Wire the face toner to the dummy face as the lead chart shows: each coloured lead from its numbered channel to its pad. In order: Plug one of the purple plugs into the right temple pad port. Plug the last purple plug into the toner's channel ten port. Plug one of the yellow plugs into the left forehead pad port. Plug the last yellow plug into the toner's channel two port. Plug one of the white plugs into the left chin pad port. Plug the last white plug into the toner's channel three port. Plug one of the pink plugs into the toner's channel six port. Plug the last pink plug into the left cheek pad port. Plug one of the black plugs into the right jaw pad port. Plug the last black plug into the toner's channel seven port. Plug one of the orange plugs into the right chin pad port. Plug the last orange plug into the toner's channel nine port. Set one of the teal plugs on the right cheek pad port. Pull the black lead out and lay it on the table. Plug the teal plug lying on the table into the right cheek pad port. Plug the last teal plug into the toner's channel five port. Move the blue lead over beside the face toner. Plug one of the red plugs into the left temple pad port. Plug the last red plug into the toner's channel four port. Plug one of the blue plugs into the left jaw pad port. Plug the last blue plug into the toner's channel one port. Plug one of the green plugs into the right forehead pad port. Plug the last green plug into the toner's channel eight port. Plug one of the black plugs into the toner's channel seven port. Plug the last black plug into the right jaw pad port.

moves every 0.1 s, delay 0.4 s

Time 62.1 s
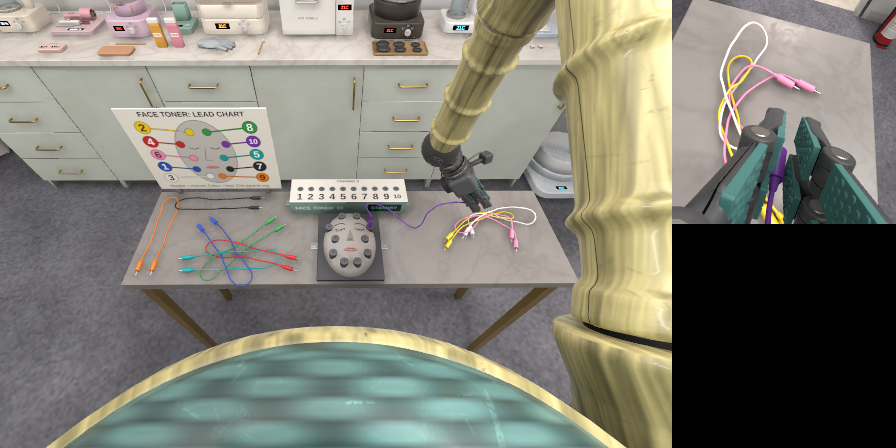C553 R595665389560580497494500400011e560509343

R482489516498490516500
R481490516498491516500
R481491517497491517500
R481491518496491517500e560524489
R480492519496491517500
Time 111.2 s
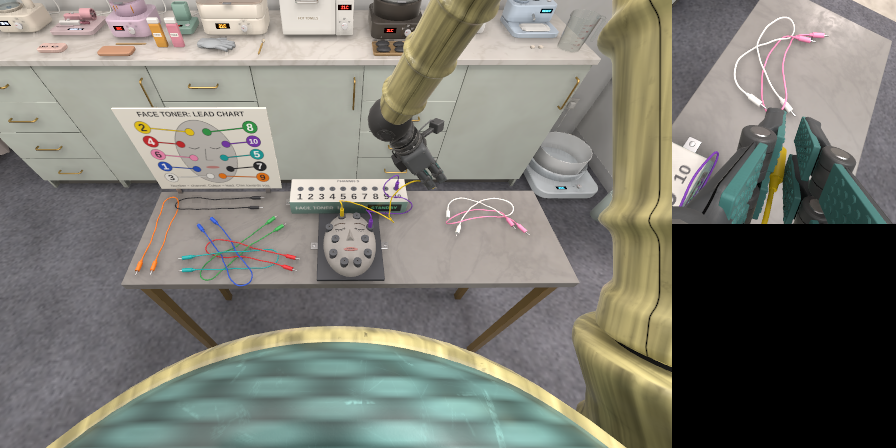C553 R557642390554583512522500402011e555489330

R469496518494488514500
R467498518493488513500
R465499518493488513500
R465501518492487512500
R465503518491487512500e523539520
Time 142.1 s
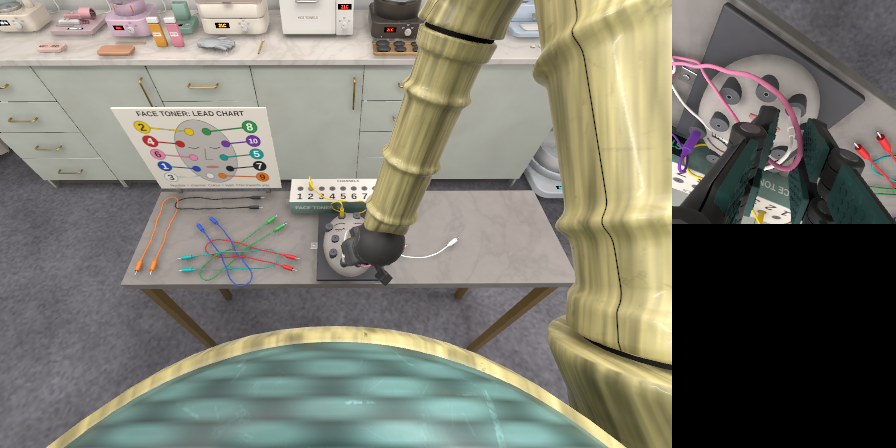C553 R509670349487589544404500470021e540502338

R511482506484491493500
R512483506485490492500
R513484506486490492500
R513485506486489491500
R513486506486489491500
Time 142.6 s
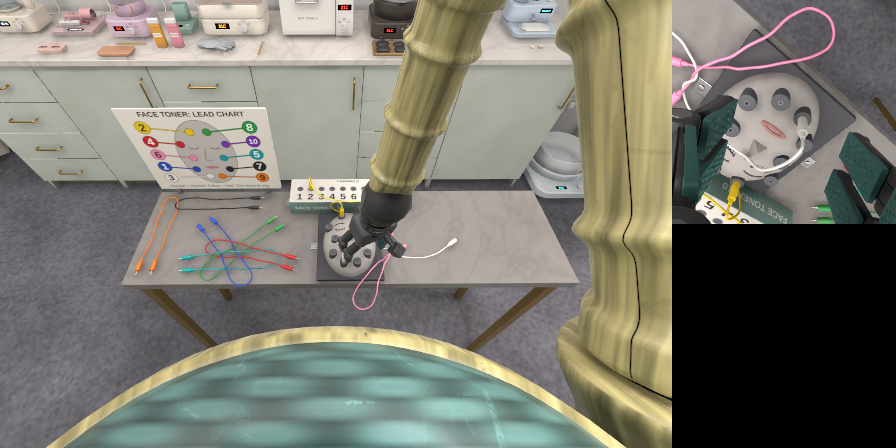C553 R515661351491598520409500458076e535488327

R513487507487489491500e482501494
R513488507488489490500e491503500
R513488507488489489500e496504504
R513489507488489489500e500506507
R512490507489489488500e503508509
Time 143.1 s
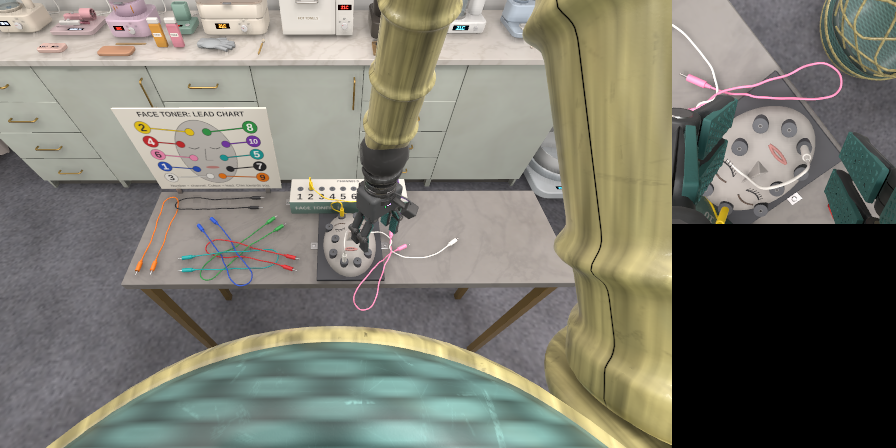C553 R522653354504600494419500441077e522482318

R512491507489489488500e505510511
R513492507490489488500e507511513
R513494507490489487500e507512515
R513494507491489486500e507514516
R512495507492489486500e507515516
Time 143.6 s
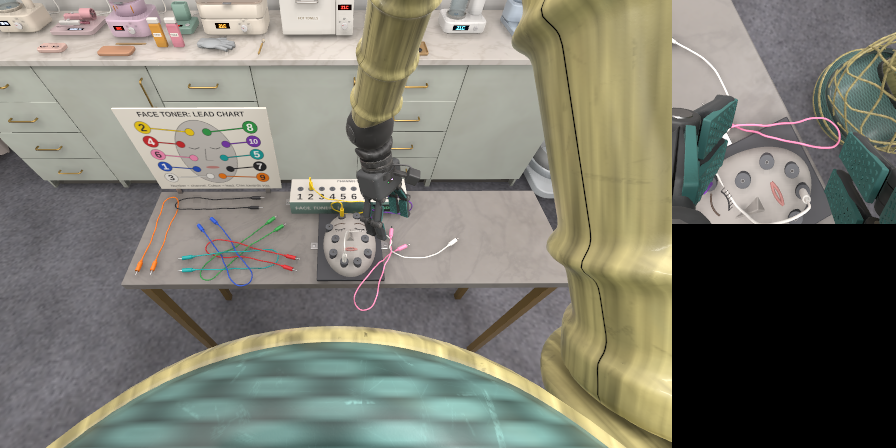C553 R529647358527593476433500426076e521484320

R512496507492489487500e499515513
R512497507492489486500e496517513
R512498506493489485500e501518516
R512499506494489485500e505519517
R513501505494489485500e504521517
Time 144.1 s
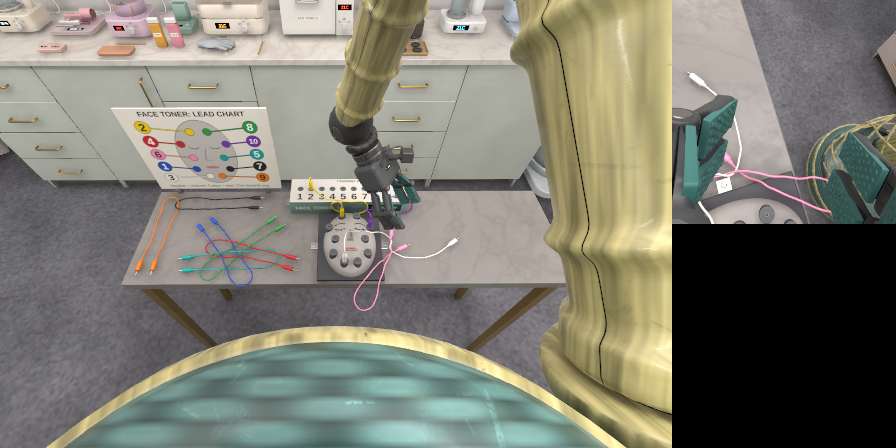C553 R537643361554578469449500414077e526491327

R512502505495488485500e496521514
R512503505496488485500e494521514
R513505504497487486500e493521513
R515507504498486487500e497521512
R518509505499485489500e500519511
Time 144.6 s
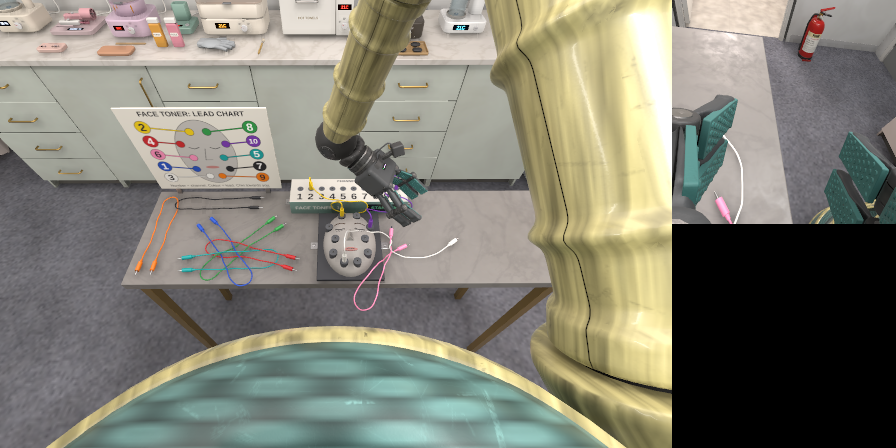C553 R544642365580554475470500405077e526502337

R520511505499483492500e508517512
R521514504500482495500e506512509
R521518503500481498500e498510505
R520520503500480500500e493509503
R518522503500480500500e503513508
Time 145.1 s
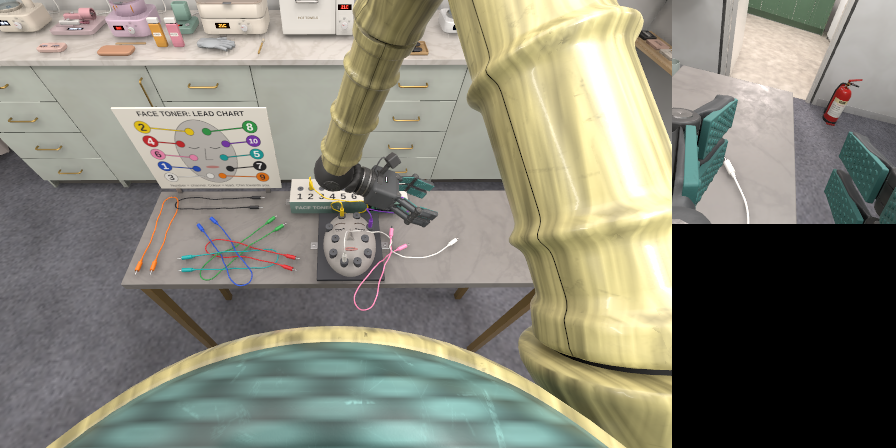C553 R553646368594534497497500400077e527512343

R517524502500481500500e515518513
R517526502500481501500e511521512
R517531502500481501500e500526512
R514536502500481500500e495534514
R513539502500485500500
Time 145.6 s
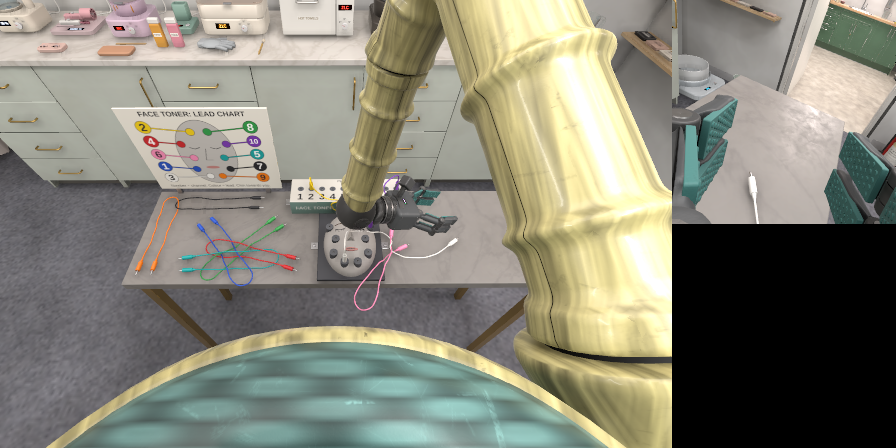C553 R564657370590532530532500405076e529520348

R512540501499490501500
R510533502499495501500
R508523503e504524507
R504512502e505513504
Re502504501
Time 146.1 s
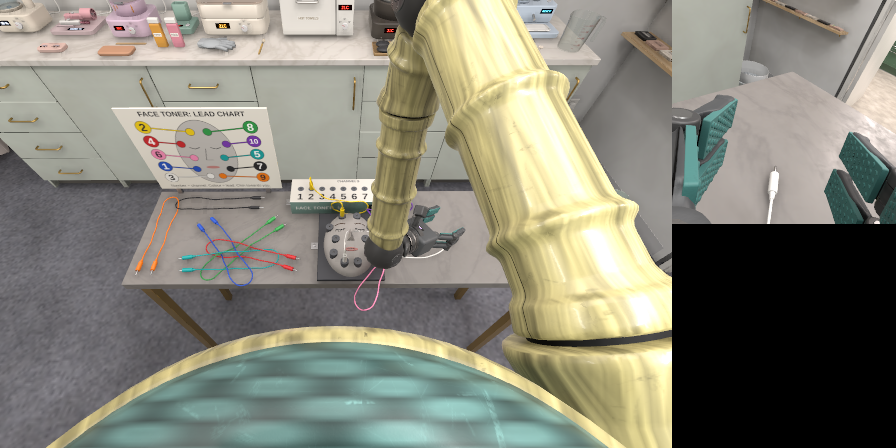C553 R572676372577532555558500418077e528539355

R499500500
R499500500
R501501500500500500468
R508508503
R515516505
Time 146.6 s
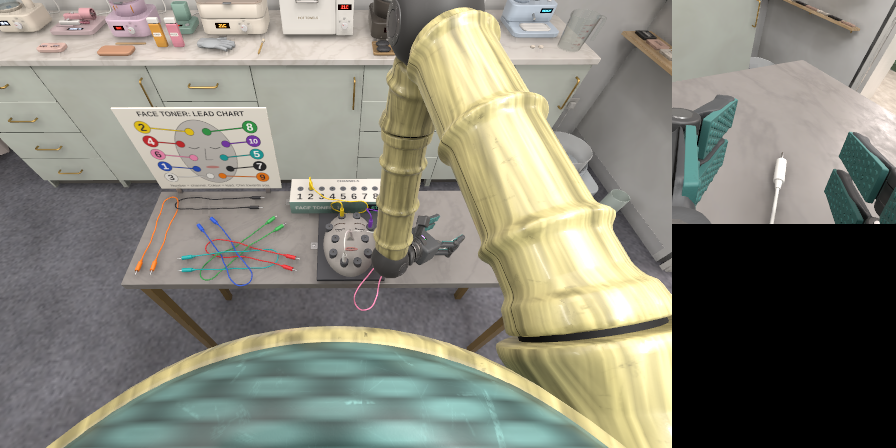C553 R574682373576533556559500419077e529545357

R519521506e513522507
R519520507500501500481e516520507
R514516505
R508511502
R503508500
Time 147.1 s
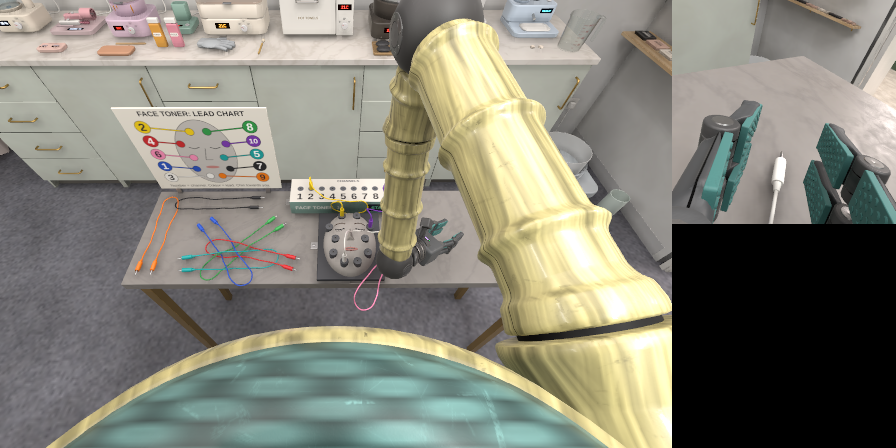C553 R578687375576533556559500419044e530548358

R501508500
R501507500
R500504500
hold
hold
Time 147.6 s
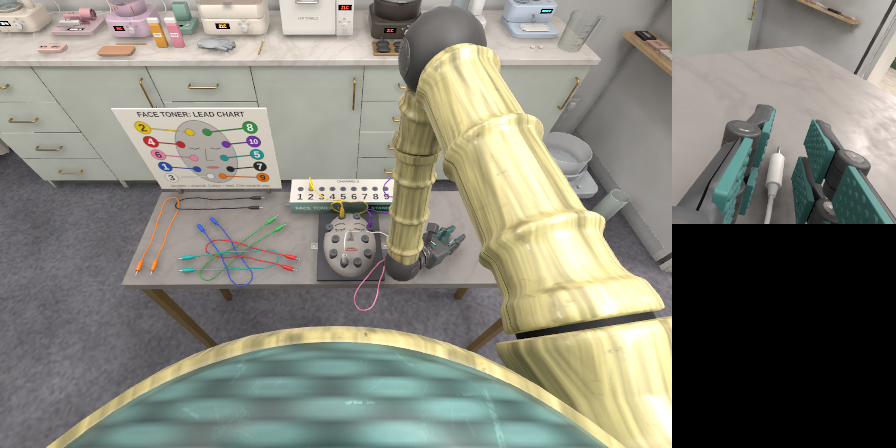C553 R584695376577532555558500419025e535557360

R499499500500500500485
hold
hold
hold
R500501500
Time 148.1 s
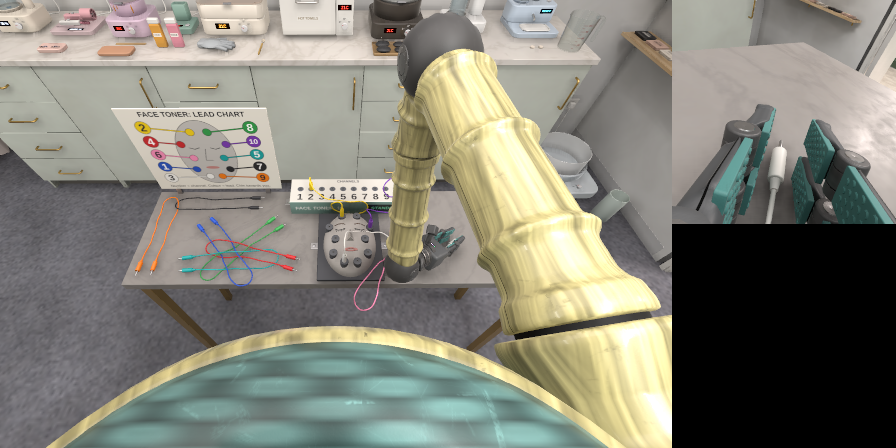C553 R584697377577533555558500419025e535559360

R500505500
R500506500
hold
R500503500500500500494
R500503500500500501494
R500503500499500501494
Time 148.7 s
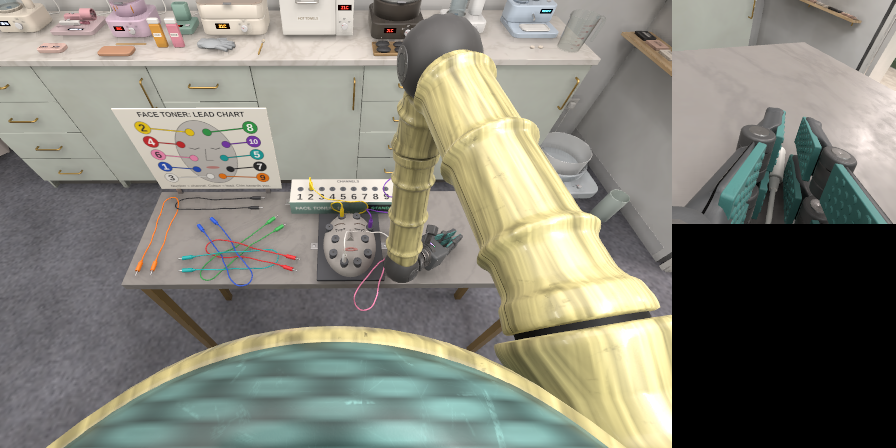C553 R584697377577532555558500419012e535560361

hold
hold
hold
R498491498e503489499
R494477497e500475496
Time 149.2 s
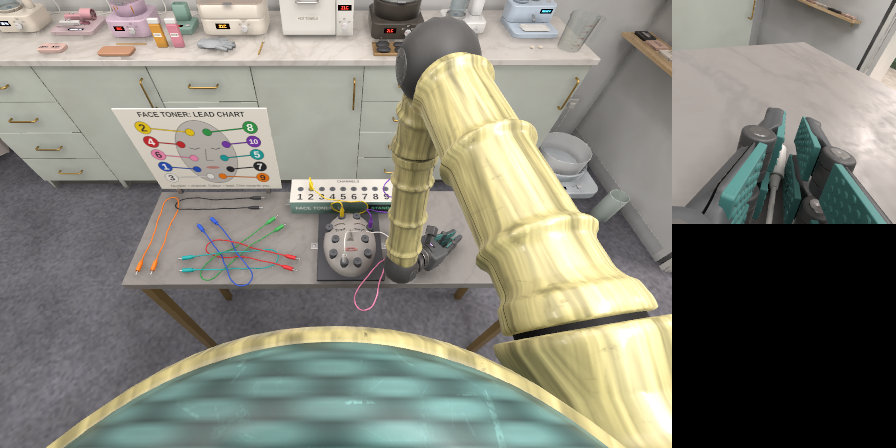C553 R584697377577532555558500419011e535560361

R489463500499499502500e498458492
R483457504497499503500e498447488
R479455509495498506500e505438484
R477458513493497510500
R475463515490496512500
R474467516489496513500
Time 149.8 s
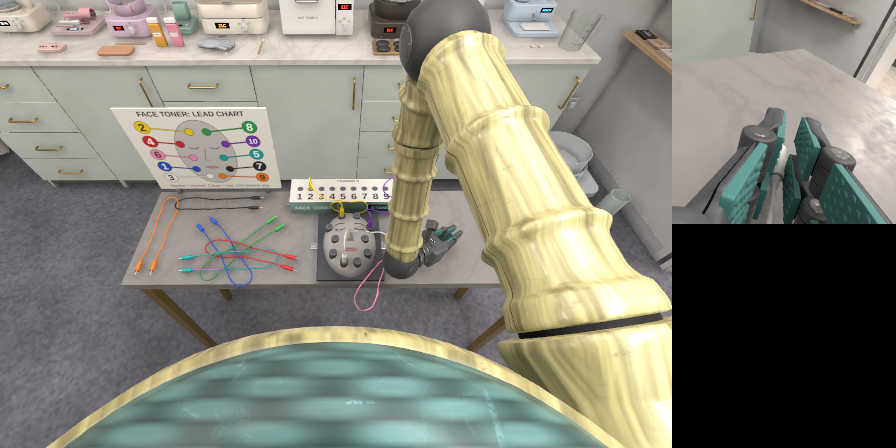C553 R581688376576534555559500419011e534550359

R474470517488496514500
R473473517488495514500e529452474
R473475518488495514500e527460475
R472476518488495514500e523466477
R470478518487495513500e519472479
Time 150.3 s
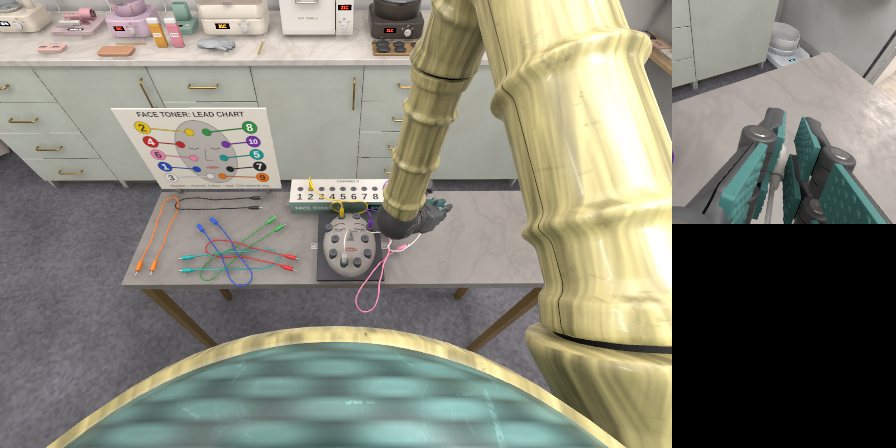C553 R567666384563557552564500423011e543510345

R469479519487495513500e519479483
R469481520487496513500e526487489
R469482520487496513500e539496495
R467485520487495513500e549508502
R466487521486495513500e554520508
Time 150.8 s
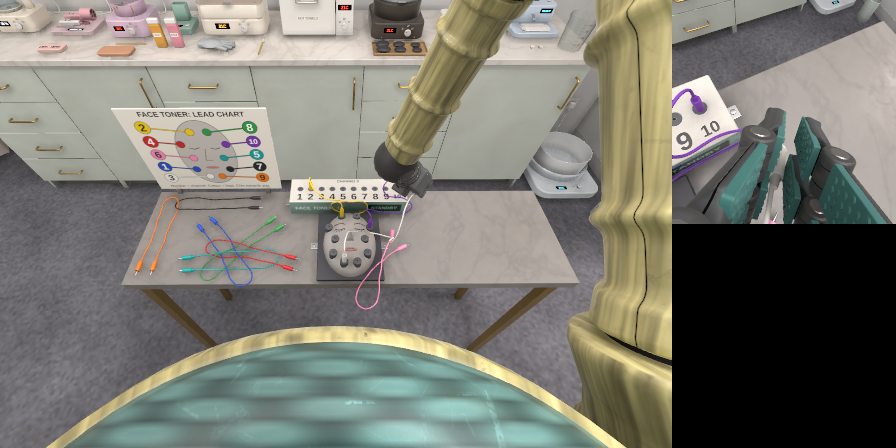C553 R554653392544579542570499429011e552495335

R465488521486495512500e552529513
R465490521486495512500
R465493521486495512500
R464496520485496512500
R463498520485496511500
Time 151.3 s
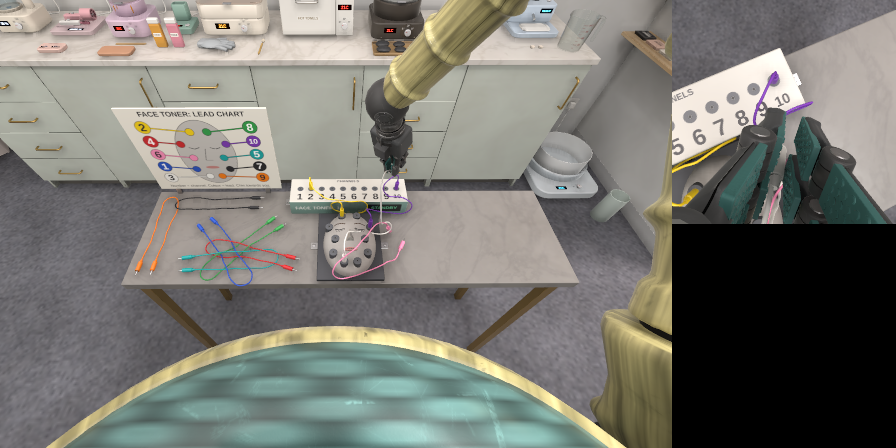C553 R534643404519596521577499436011e577499334

R462502521486495511500
R460507521486495510500
R459513521486496510500
R460522519488497508500
R464530517491498506500e471552522
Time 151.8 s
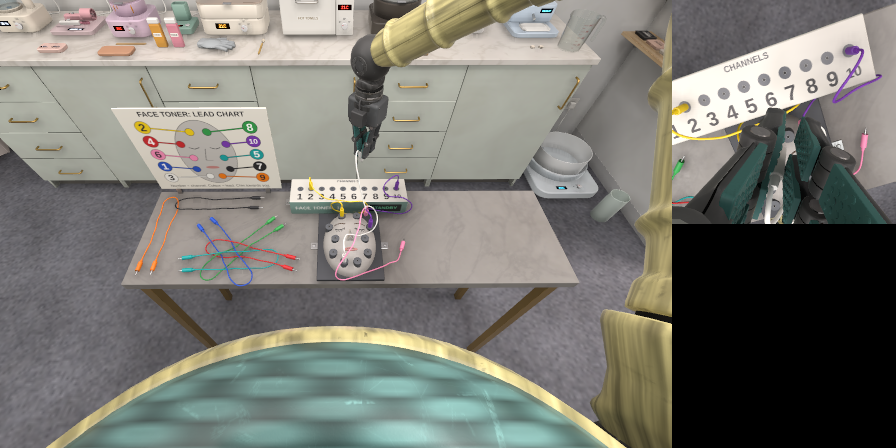C553 R515640415498600496582499443011e585521346

R472534512494498504500e475545516
R482534507e482534510
R492529502500500501500
R498522499
R500511500
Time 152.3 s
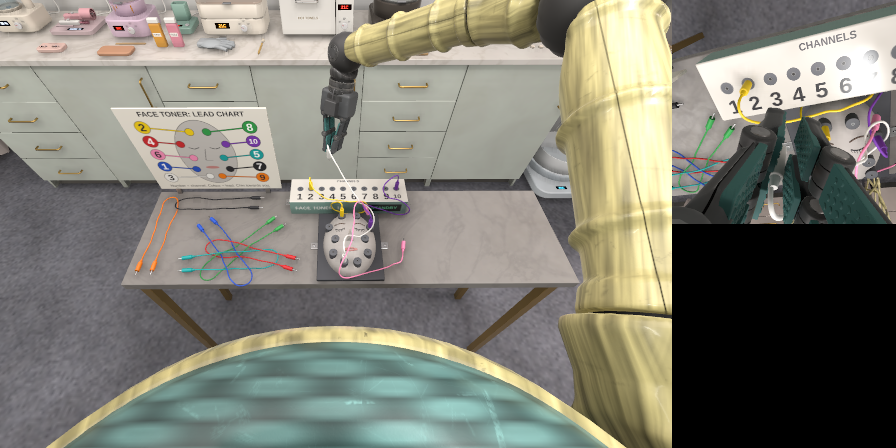C553 R495651426484595473586500449011e572548358

R500504500
hold
hold
hold
hold
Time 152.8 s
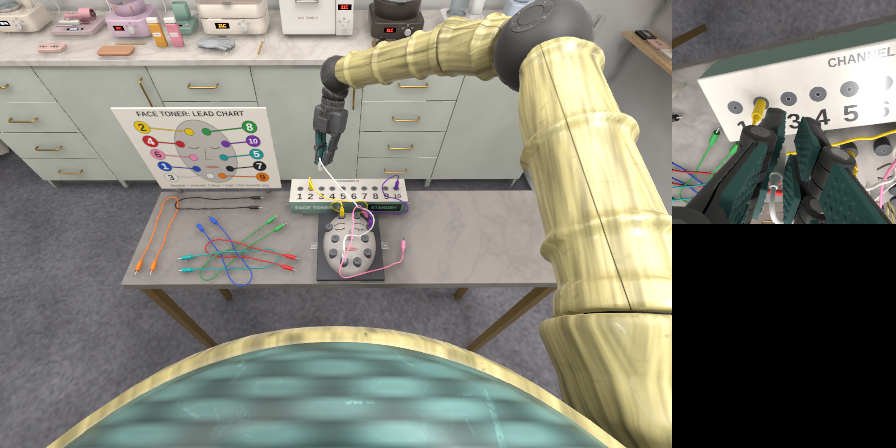C553 R491662427483595472586500449011e569555360

R501505499
R502511499
R501523499
R500532500
R500530499
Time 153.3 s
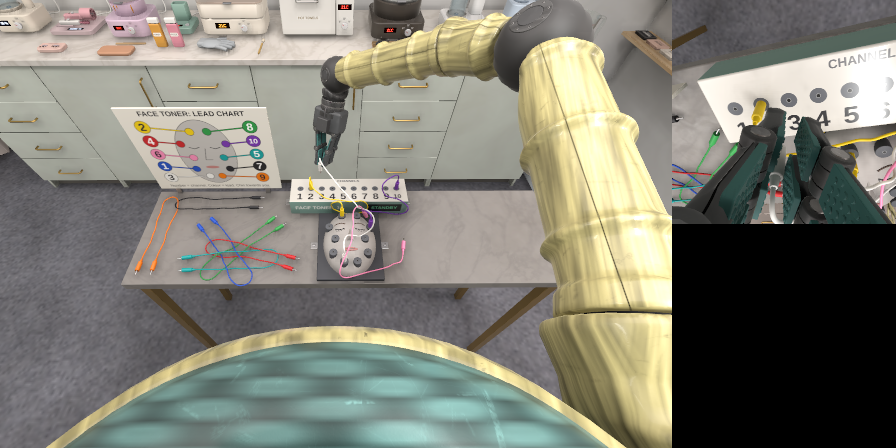C553 R492662427483595472586500449011e569555360

R500519500
R500511499
R499509499
R498509500
R499508500
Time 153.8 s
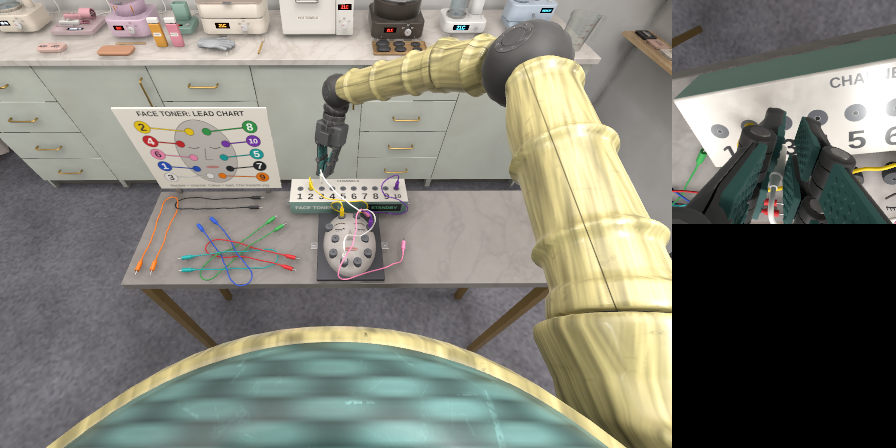C553 R492674427483594472586500449011e567562361

R500505500
hold
hold
R500506500
R500509500
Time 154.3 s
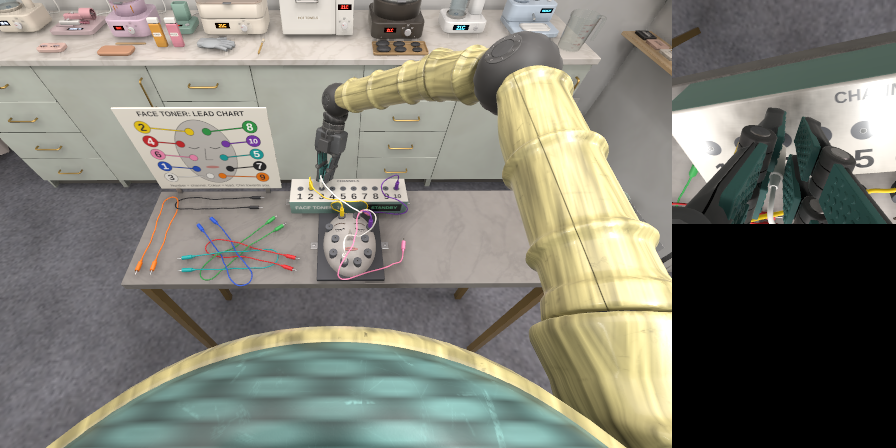C553 R492680427483594472586500449011e566566362

R500510499
R500511499
hold
hold
R500502500
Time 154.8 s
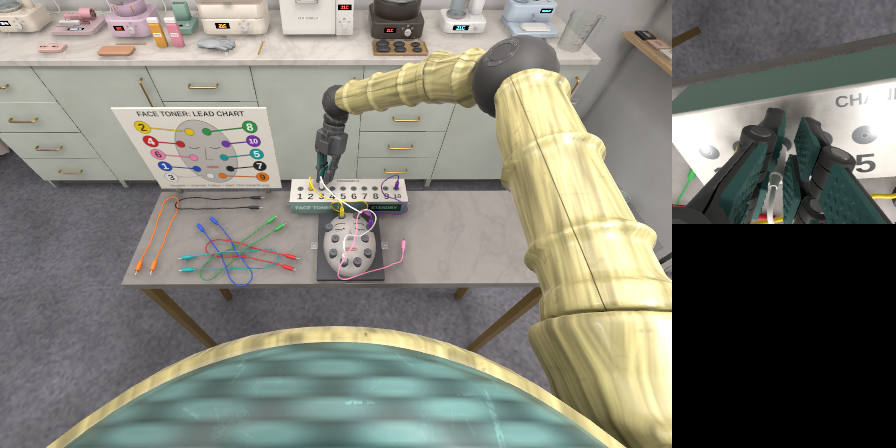C553 R492681428483594471586500449011e565567362

R500499500
hold
hold
R501501500
R501503500
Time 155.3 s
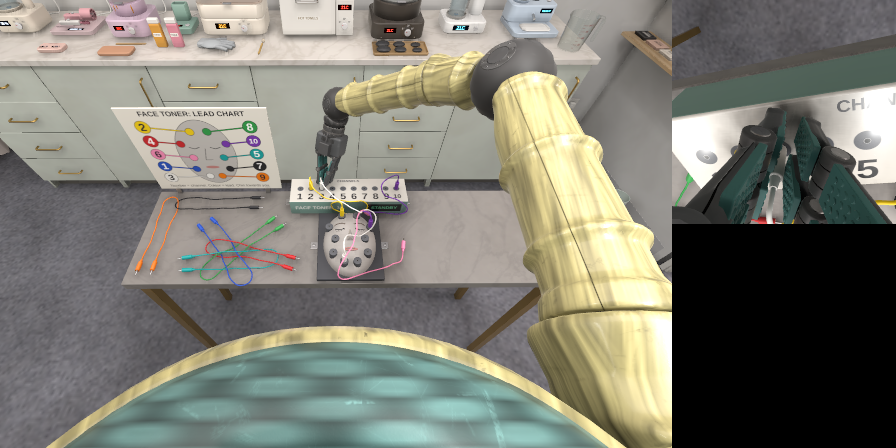C553 R492682427483594472586500449011e565568362

hold
R501504500500500500510
R501504500500500499509
hold
hold
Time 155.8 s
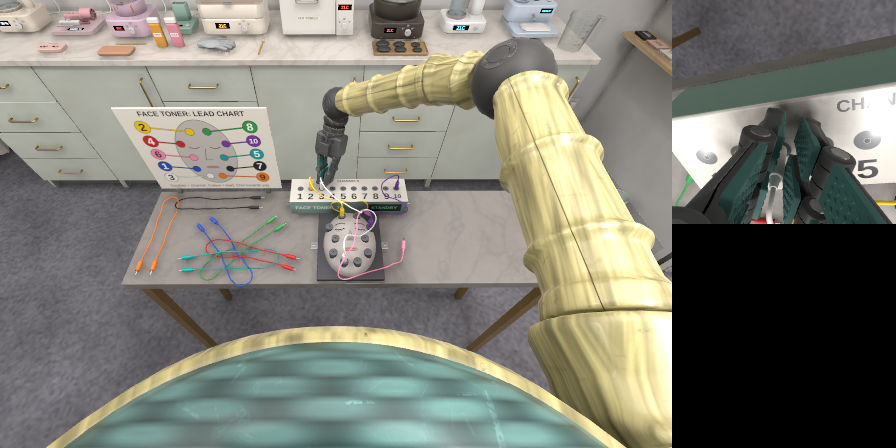C553 R492682427483594472586500449011e565568362

R500499500
R501486502
R503470504501500500524e510484498
R508458501502500499500e515470495
R513455494504499498500e518458492
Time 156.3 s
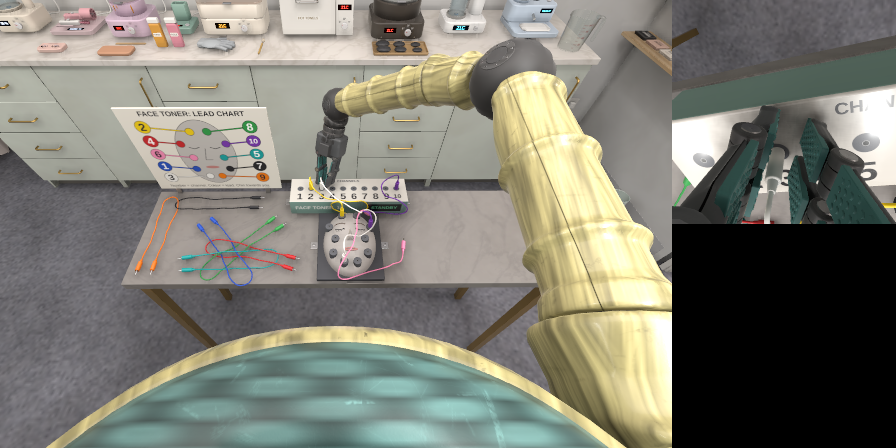C553 R492683427484595472586500449020e565568362

R518456486509498495500e522444487
R522461479512497493500
R523468476514497492500
R523475476515497491500
R524480475516497491500
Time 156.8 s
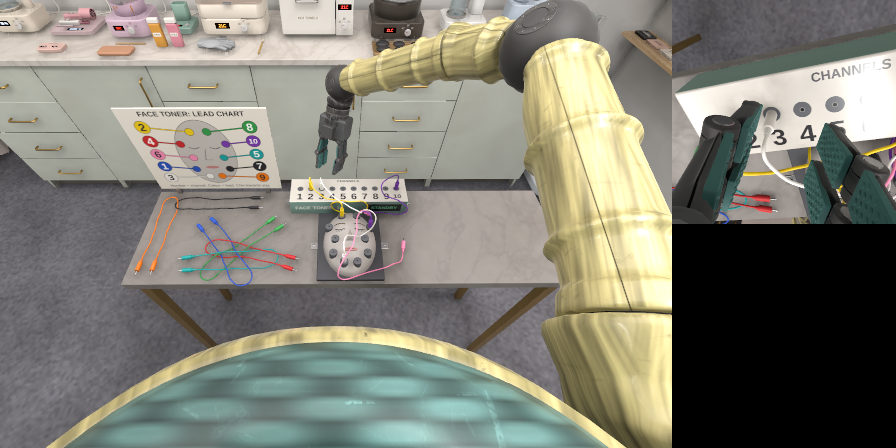C553 R498663425488597480587500450044e573549358

R524483474516496492500
R524486473516496492500
R524489473516497492500e473447472
R524493472516497492500e459450471
R524497472516497492500e445455471
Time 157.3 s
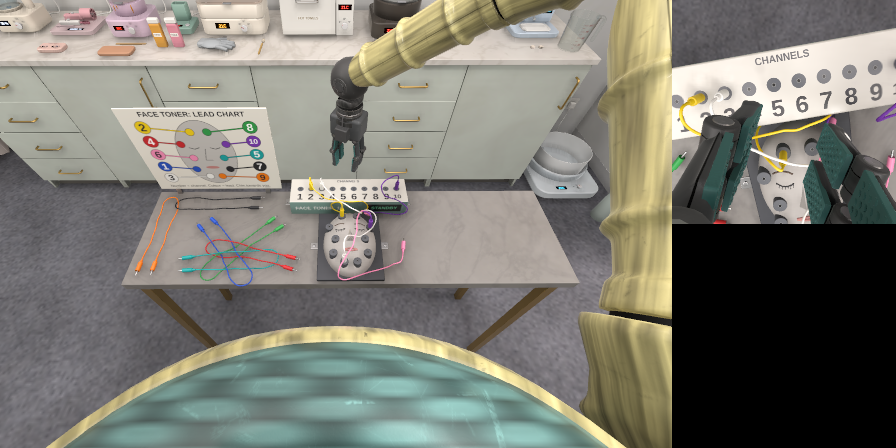C553 R511650412503600509590501456044e577515345

R522500475514497493500e443467475
R519502477512498494500e461482485
R519505479512498494500e496497498
R520509479514498494500e519509508
R521512477515497494500e524518515
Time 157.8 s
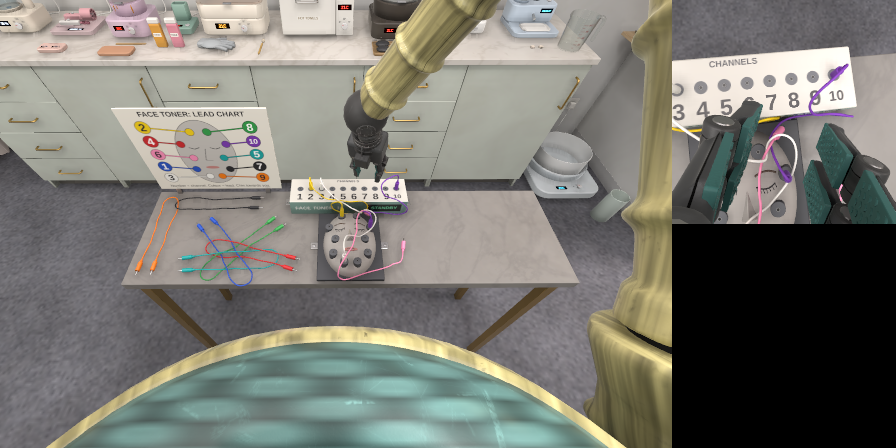C553 R522646398514592536592501461044e560493332

R520515476517497494500e521526521
R518518477518497494500e513535527
R517524478518497494500e502544531
R518527480518497494500e493552534
R516531481518497494500e485562537
